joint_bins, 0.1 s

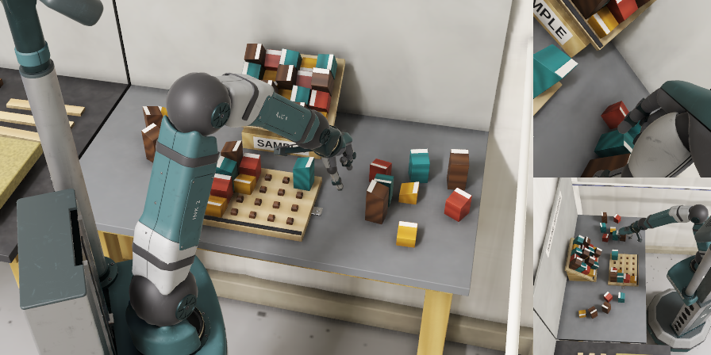R joints -36 17 118 5 -21, 490 314 121, 20 -13 -97, 60 80 2, 33, tips 15 14 124, 15 80 125, 6 44 74. Torso joints 590. Base. Camera 52 -913 1270, 16 73 -66, 97 -25 -4

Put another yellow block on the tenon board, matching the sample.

138 131 126 124 121 87 128 128 128 128 128 128 128 128 128 128 128 128 128
